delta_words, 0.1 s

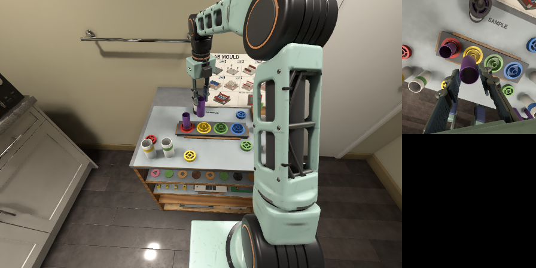R -1 457 582, -1 100 0, 84 0 54, 38. Base. Camera 685, 0 77 64, 100 0 0

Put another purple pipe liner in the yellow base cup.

R right 14 down 34 near 1 tipaway 0 close 1 B500500500
